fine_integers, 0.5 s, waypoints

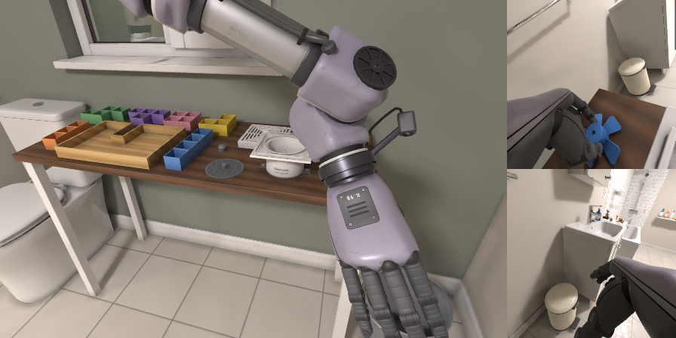R 606 -69 133, 41 15 -90, 35 -94 0, 96, tips 15 -12 123, 26 105 124, 5 106 125, -16 106 122, -40 102 103. L 468 343 26, 0 0 -100, -96 28 0, 16, tips 13 -24 124, 22 -65 125, 5 -44 69, -11 -40 61, -27 -38 55. Base. Camera 553 -344 427, -40 76 -51, 90 44 -3
60566,-6896,13338,-29424,-5241,-6729,9600,1500,-1206,12306,2592,10543,12444,500,10633,12532,-1610,10618,12174,-3972,10202,10319,46811,34254,2631,-18829,25147,42,1557,1288,-2402,12391,2212,-6549,12525,500,-4369,6920,-1140,-3996,6101,-2712,-3760,5546,0,0,0

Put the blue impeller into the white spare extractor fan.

60564,-6883,13345,-29417,-5249,-6731,9600,1499,-1201,12307,2592,10539,12445,500,10631,12533,-1610,10615,12175,-3972,10200,10320,46698,34236,4609,-18877,25109,46,56,1714,-4491,11888,2016,-4496,11823,500,-4370,6483,-1141,-4046,5775,-2717,-3873,5205,-14,13,2
